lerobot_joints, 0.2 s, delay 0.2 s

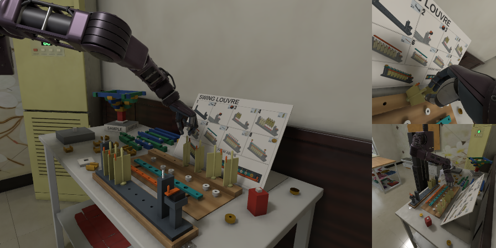R joints 73 55 -97 88 40 -65 94, 556 -345 933, 0 0 -100, 74 -68 0, 13, tips 13 26 105, 20 52 105, 5 52 105, -8 33 55, -18 33 50. Torso joints 761. Base. Camera 34 -905 1143, 66 71 -23, 74 -68 2
{"j1.pos": 73.2, "j2.pos": 55.3, "j3.pos": -97.3, "j4.pos": 87.5, "j5.pos": 40.2, "j6.pos": -65.3, "j7.pos": 93.6, "grip.pos": 16, "thumb_x.pos": 12.8, "thumb_y.pos": 26.2, "thumb_z.pos": 104.9, "index_x.pos": 19.9, "index_y.pos": 51.9, "index_z.pos": 104.8, "middle_x.pos": 4.7, "middle_y.pos": 52.0, "middle_z.pos": 105.3, "ring_x.pos": -7.9, "ring_y.pos": 33.4, "ring_z.pos": 55.3, "little_x.pos": -17.5, "little_y.pos": 33.1, "little_z.pos": 50.2, "t1.pos": 761.3, "forward.pos": 0.0, "left.pos": 0.0, "turn_left.pos": 0.0}

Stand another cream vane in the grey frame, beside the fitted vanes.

{"j1.pos": 67.9, "j2.pos": 52.4, "j3.pos": -97.4, "j4.pos": 81.6, "j5.pos": 37.6, "j6.pos": -60.4, "j7.pos": 95.5, "grip.pos": 24, "thumb_x.pos": 12.8, "thumb_y.pos": 23.3, "thumb_z.pos": 104.9, "index_x.pos": 19.9, "index_y.pos": 55.8, "index_z.pos": 105.8, "middle_x.pos": 5.7, "middle_y.pos": 56.0, "middle_z.pos": 105.3, "ring_x.pos": -7.9, "ring_y.pos": 33.4, "ring_z.pos": 55.3, "little_x.pos": -17.4, "little_y.pos": 33.1, "little_z.pos": 50.3, "t1.pos": 761.3, "forward.pos": 0.0, "left.pos": 0.1, "turn_left.pos": 0.0}
